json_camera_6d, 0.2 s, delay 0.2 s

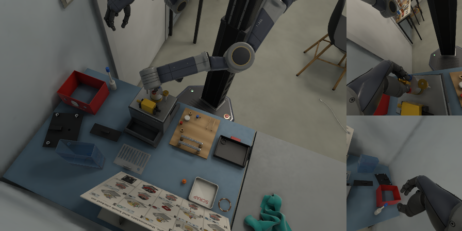R -229 -373 944, -25 58 77, -80 32 -50, 29, tips 15 24 124, 24 69 126, 7 69 125, -10 40 66, -21 39 60. L -77 -128 1017, -4 48 88, 6 88 -48, 9, tips 15 -35 125, 24 -58 125, 5 -59 125, -10 -43 56, -22 -41 51. Base. Camera 1068, 4 -48 -88
{"right": {"position": [-0.229, -0.373, 0.944], "rotation": [0.543, 0.746, -0.386, -0.802, 0.324, -0.502], "gripper": 0.029, "thumb": [0.015, 0.024, 0.124], "index": [0.024, 0.069, 0.126], "middle": [0.007, 0.069, 0.125], "ring": [-0.010, 0.040, 0.066], "little": [-0.021, 0.039, 0.060]}, "left": {"position": [-0.077, -0.128, 1.017], "rotation": [0.998, -0.029, 0.064, 0.056, 0.877, -0.478], "gripper": 0.009, "thumb": [0.015, -0.035, 0.125], "index": [0.024, -0.058, 0.125], "middle": [0.005, -0.059, 0.125], "ring": [-0.010, -0.043, 0.056], "little": [-0.022, -0.041, 0.051]}, "base": [0.000, 0.000, 0.000]}

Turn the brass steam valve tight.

{"right": {"position": [-0.230, -0.373, 0.944], "rotation": [0.543, 0.746, -0.386, -0.802, 0.324, -0.502], "gripper": 0.029, "thumb": [0.015, 0.025, 0.124], "index": [0.024, 0.070, 0.125], "middle": [0.007, 0.069, 0.126], "ring": [-0.010, 0.041, 0.066], "little": [-0.021, 0.039, 0.060]}, "left": {"position": [-0.078, -0.130, 1.017], "rotation": [0.998, -0.030, 0.061, 0.056, 0.877, -0.477], "gripper": 0.020, "thumb": [0.015, -0.029, 0.124], "index": [0.024, -0.065, 0.125], "middle": [0.005, -0.064, 0.125], "ring": [-0.010, -0.041, 0.060], "little": [-0.022, -0.040, 0.054]}, "base": [0.000, 0.000, 0.000]}
